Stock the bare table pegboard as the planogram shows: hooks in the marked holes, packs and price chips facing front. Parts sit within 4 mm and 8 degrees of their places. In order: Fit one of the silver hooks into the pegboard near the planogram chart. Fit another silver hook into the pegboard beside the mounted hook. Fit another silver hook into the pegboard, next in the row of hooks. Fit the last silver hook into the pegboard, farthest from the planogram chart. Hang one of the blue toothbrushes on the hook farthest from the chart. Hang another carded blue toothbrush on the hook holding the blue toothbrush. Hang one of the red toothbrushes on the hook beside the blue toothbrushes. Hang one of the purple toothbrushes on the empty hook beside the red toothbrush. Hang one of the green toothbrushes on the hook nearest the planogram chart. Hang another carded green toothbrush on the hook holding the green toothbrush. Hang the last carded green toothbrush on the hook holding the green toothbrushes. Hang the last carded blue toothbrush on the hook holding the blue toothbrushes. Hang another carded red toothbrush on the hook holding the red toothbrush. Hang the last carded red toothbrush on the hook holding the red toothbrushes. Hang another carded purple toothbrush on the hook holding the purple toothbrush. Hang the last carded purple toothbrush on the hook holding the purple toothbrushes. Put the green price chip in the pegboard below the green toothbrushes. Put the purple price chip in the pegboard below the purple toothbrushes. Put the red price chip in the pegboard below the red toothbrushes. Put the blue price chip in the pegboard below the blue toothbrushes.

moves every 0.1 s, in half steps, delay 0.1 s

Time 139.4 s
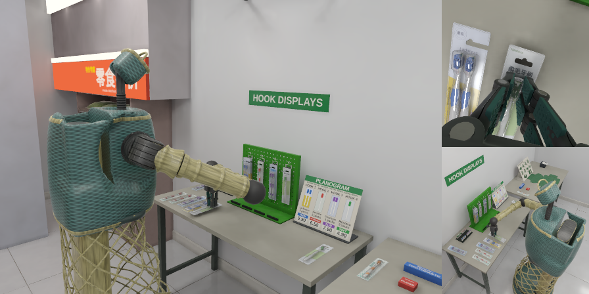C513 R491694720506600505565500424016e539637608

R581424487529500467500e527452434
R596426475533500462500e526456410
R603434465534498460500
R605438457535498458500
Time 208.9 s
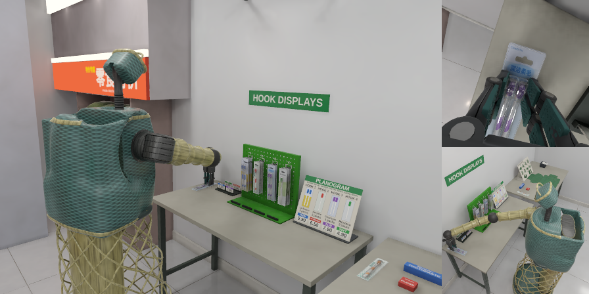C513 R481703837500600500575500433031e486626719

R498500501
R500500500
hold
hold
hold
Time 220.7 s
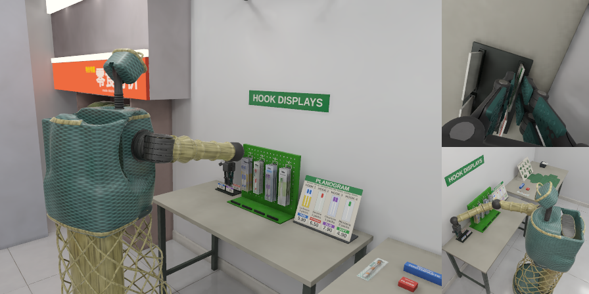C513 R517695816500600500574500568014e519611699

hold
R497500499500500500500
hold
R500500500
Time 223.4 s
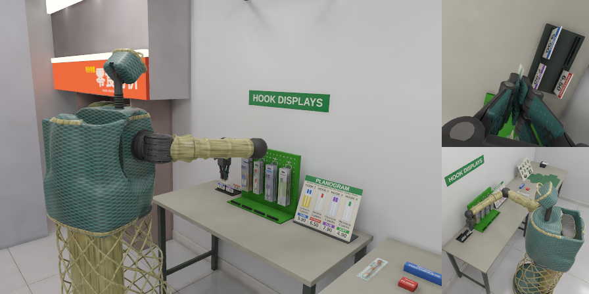C513 R509672770502600501575498567002e550598655

R539488382
R543492384e531494385
R549496387e527496378
R557498387e519496378
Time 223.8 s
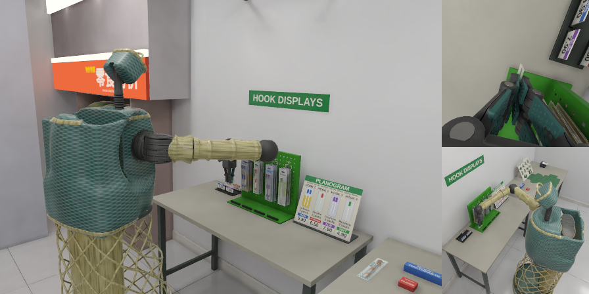C513 R516670748501600501575498567002e556596636

R561500389
R563502393
R564506394499502498500
R566508398e495500385
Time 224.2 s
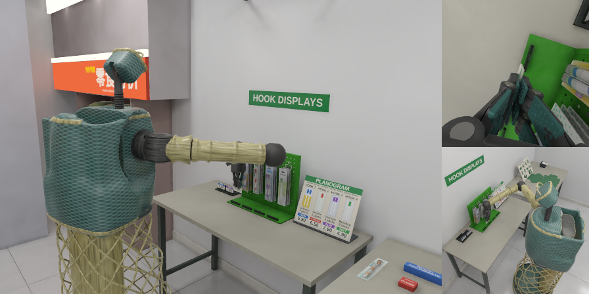C513 R529670724501600501575499567002e559594609

R570512400
R575514404
R578516409
R582522414
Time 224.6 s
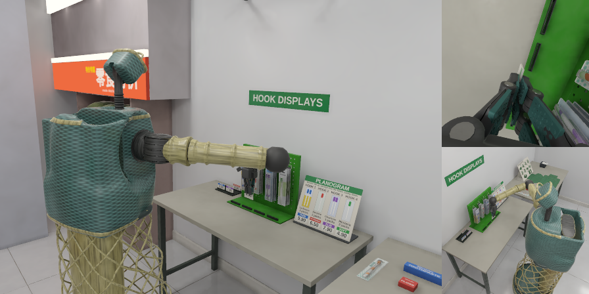C513 R545673702501600501575498566002e557593584

R585530421
R586540438
R584546456
R570548479501502497500
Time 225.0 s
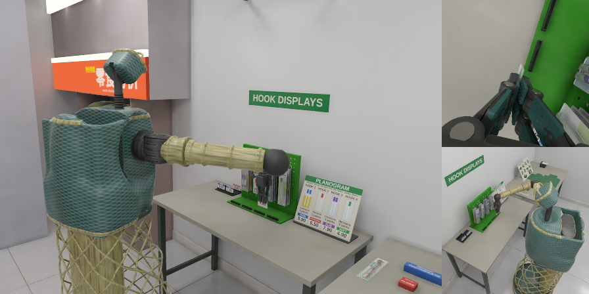C513 R566681684501600501575499566002e553592568

R552542499e502514511
R529526507
R513514508
hold
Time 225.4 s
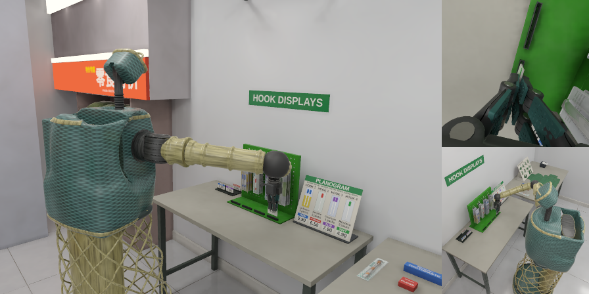C513 R576689683502600501576498565002e554594570

hold
R497498502
R498498504
hold
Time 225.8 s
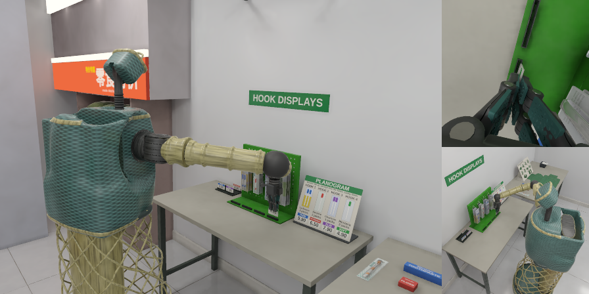C513 R576689684502600501576498565002e554595571

R498502501498498501500
R497504499
R496506501
R496508501498498501500
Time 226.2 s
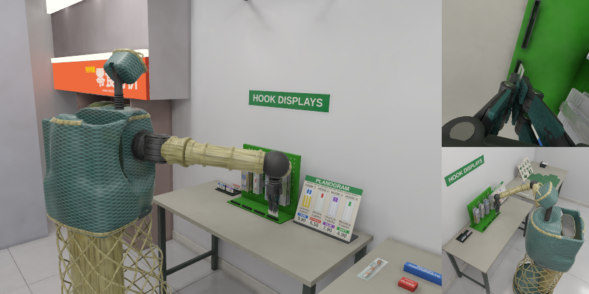C513 R576690684501600501575498566002e554595571

R497508499
R499508498
R501508497
R499508498
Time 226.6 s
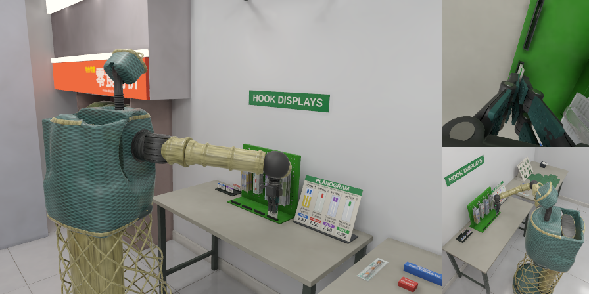C513 R576692684501600500574499567002e554595572

R498508501
R498510501498500501500
R500508500
R500504500
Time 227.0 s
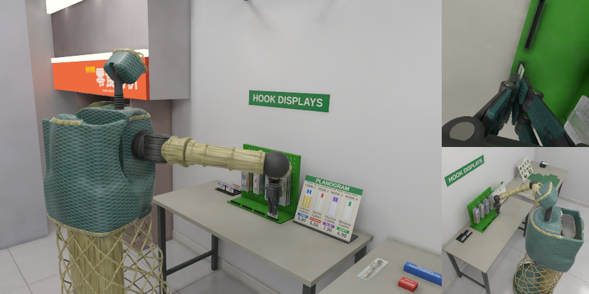C513 R576694684501600500574500567002e554596573

R498502501
hold
hold
R497500502500500500518
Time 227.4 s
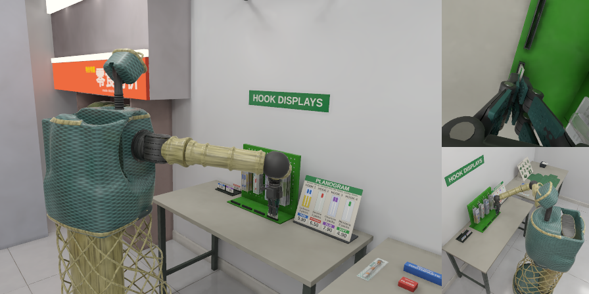C513 R576695684500600499574500567002e555596573

hold
R498500501
hold
hold
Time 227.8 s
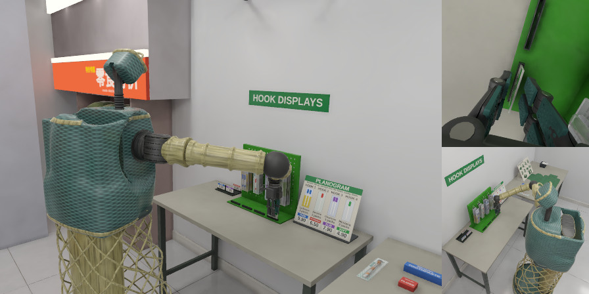C513 R576695684500600499575500567024e555596573

hold
R499498498
hold
hold
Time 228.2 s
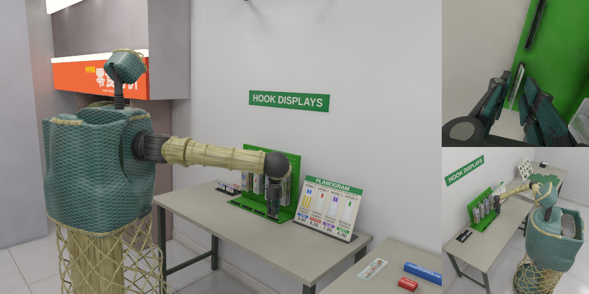C513 R576695684500600499574500567024e555596573

hold
R498488501
R497472502
R487450509
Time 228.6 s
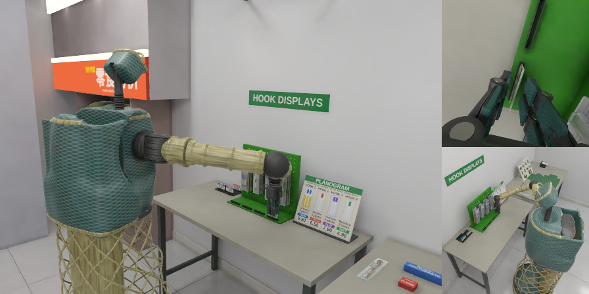C513 R576693684500600499574500567024e555596573

R473434518498500497500
R451432538495500496500
R431440559495500496506e511498545
R418456572492500496500e516500567
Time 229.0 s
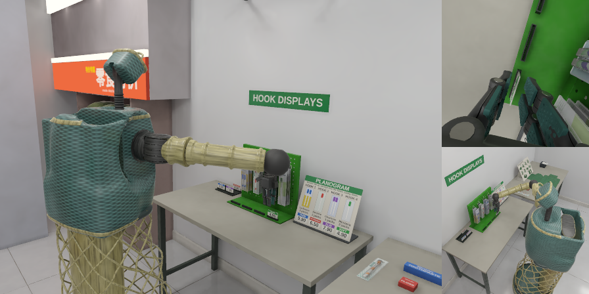C513 R566678691503600497574500567026e556593576

R412470576492500496500e517500583
R409476580494500494500e515504594
R409480583494500494500e513504598
R410486585494500494500e509502610
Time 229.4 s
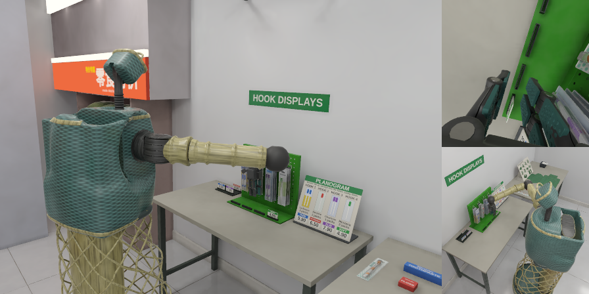C513 R549673706507600493575500567030e558593590

R411490586494500494500e503504616
R413492590494498494500e498502622
R417494592494498494500e492502624
R421498594494500494500e484508627
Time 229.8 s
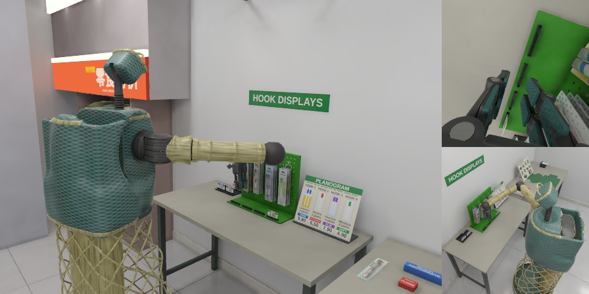C513 R530671725511599488574500567030e559594616

R426500598494500494500e476504629
R431508602494500494500e467508633
R441510605494500494500e461506628
R453514609494498494500e452510626
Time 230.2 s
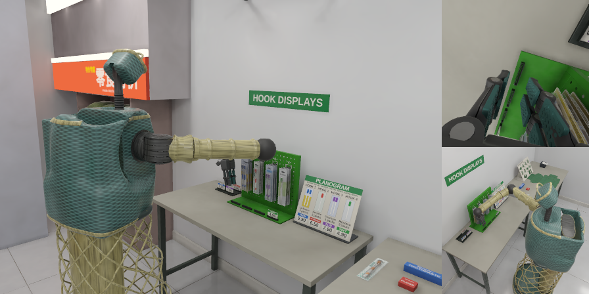C513 R514672750516597482574500567030e551595652

R467520612496498493500
R485526614496500493500
R505530612496500493500
R526534603497498495500e443520587
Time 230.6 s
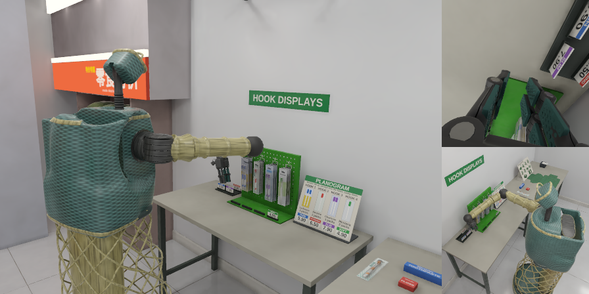C513 R510678775520595477574501567030e538598678

R539536587497498495500e447524572
R539528561498498494500
R529516536
R517506515
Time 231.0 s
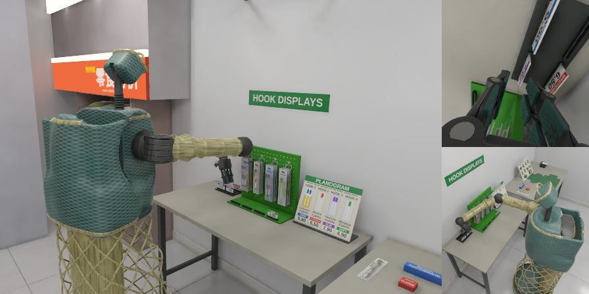C513 R516684789523594474574501568030e530601689

R509500503502500499500
hold
R500500500
R500502500
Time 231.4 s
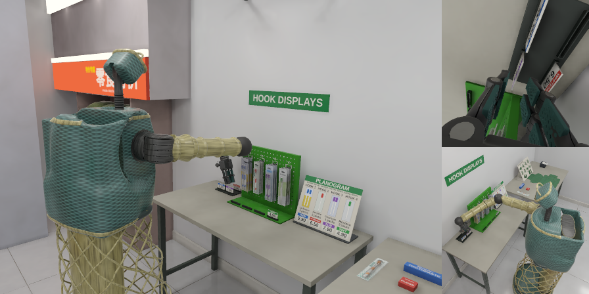C513 R518684790523594475574500568030e529602690

R502512499
R502526499
R500540500
R500546500502502499484
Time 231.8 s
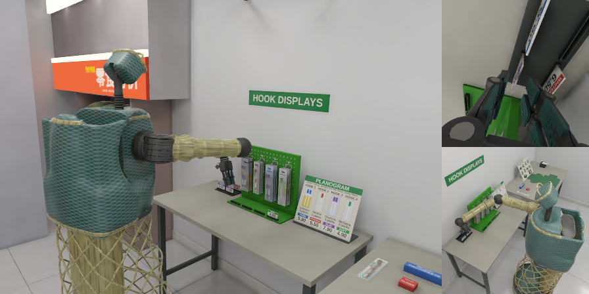C513 R518688790523594475573500568030e528603690

R499538498
R499524498
hold
hold
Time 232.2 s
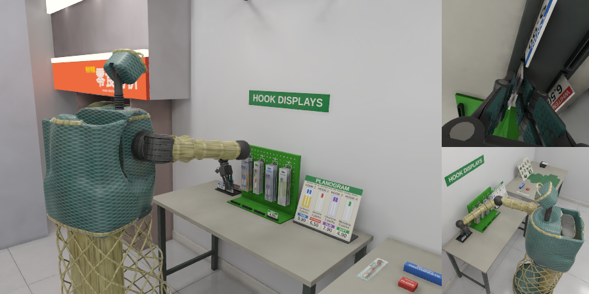C513 R518695790523594475574499567014e527607691

R500498500500500500486
hold
R498500501
hold
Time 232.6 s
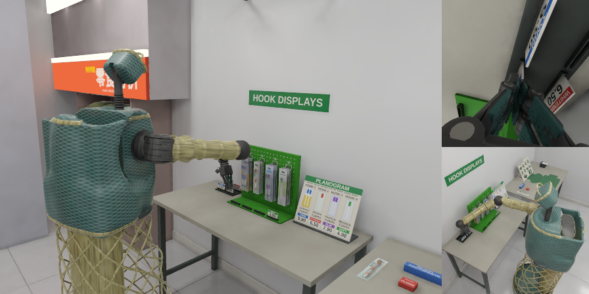C513 R518695790523594475574499567002e527607691

hold
hold
R500490500
R498476497
R494456484
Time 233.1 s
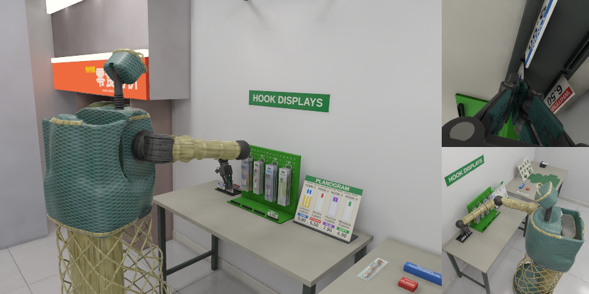C513 R518695790523594475574499567002e527607691

R492440467e529474471
R492436438e545472448
R495442410e558468425
R501452391e562472410
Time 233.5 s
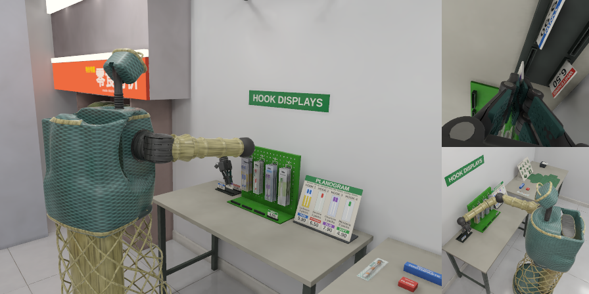C513 R516683782524594476574499567002e534601684

R509462381e559478402
R517470378e554480398
R521478377497502499500e550486392
R526484377
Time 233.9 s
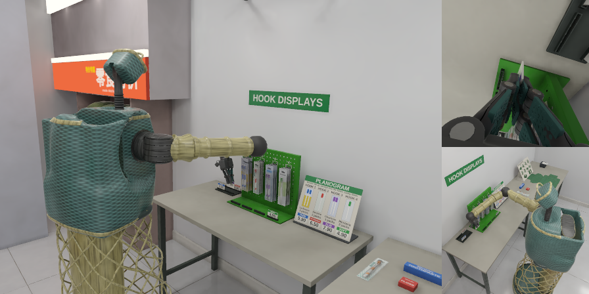C513 R518674758524594476574498567002e547595662

R532488375
R536492377
R541496378e527494378
R546504382e522500372
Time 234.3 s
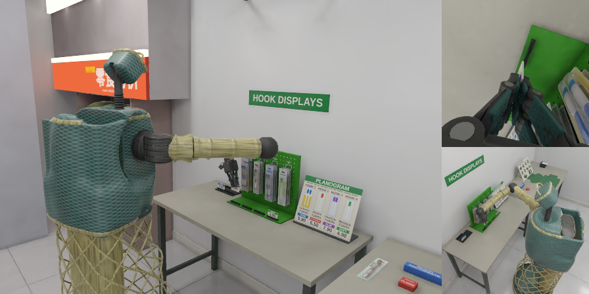C513 R524672731524594476574498567002e556592637

R554512387500500500500e514498375
R564522399e507506382
R576528415499502498500
R582546447499502498500
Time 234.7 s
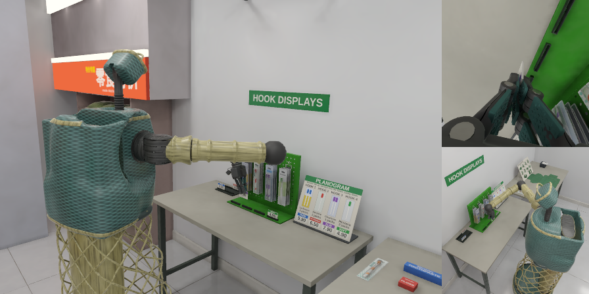C513 R536674707524594477574498567002e559592609

R585556479
R572552507
R554544519
R529528519
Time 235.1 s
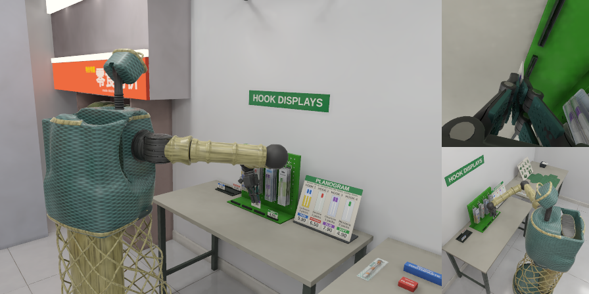C513 R554685700524594475575498566002e559594602

R512514514
R503504508
R499500506
hold
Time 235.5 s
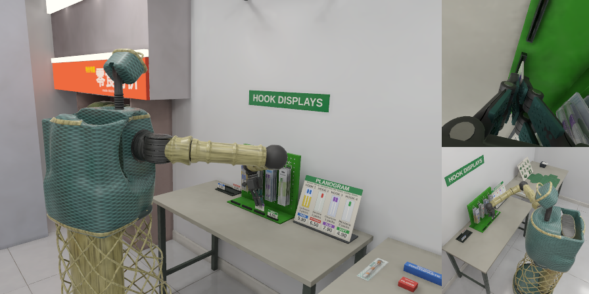C513 R558689703524594476575498567002e559595604

hold
hold
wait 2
R497498499
hold
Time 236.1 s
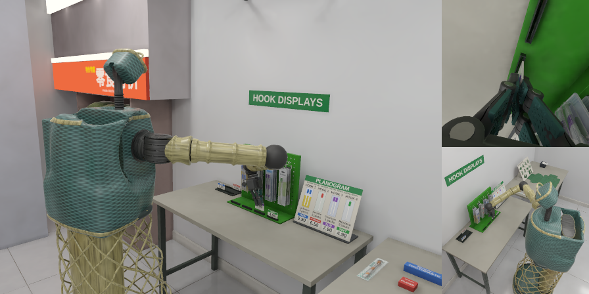C513 R558689703524594476575498567002e559595605

hold
R500498500
hold
R500500500
R499502498
R499506498
